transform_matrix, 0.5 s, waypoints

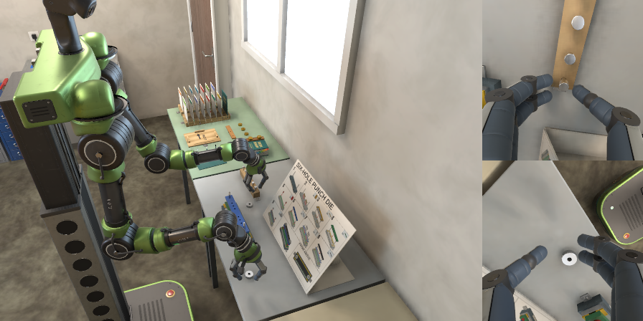R 422 -357 892, 0 0 -100, -85 52 0, 38, tips 0 -28 145, 12 27 146, -12 27 146. L 621 99 877, 0 0 -100, 100 9 0, 24, tips 0 21 145, 12 -20 146, -12 -20 146. Base. Camera 167 -1119 1935, 25 78 -57, 95 -32 -2
right matrix: -0.524 -0.852 -0.002 0.422 -0.852 0.524 -0.002 -0.357 0.003 0.000 -1.000 0.892; gripper: 0.038; thumb: 0.000 -0.028 0.145; index: 0.012 0.027 0.146; middle: -0.012 0.027 0.146
left matrix: -0.091 0.996 -0.003 0.621 0.996 0.091 0.000 0.099 0.000 -0.003 -1.000 0.877; gripper: 0.024; thumb: 0.000 0.021 0.145; index: 0.012 -0.020 0.146; middle: -0.012 -0.020 0.146
base: 0.000 0.000 0.000

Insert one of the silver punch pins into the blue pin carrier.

right matrix: -0.524 -0.852 -0.001 0.422 -0.852 0.524 -0.002 -0.357 0.003 0.000 -1.000 0.891
left matrix: -0.082 0.997 -0.005 0.620 0.997 0.082 0.001 0.099 0.001 -0.004 -1.000 0.877; gripper: 0.018; thumb: 0.000 0.018 0.146; index: 0.012 -0.015 0.145; middle: -0.012 -0.021 0.146
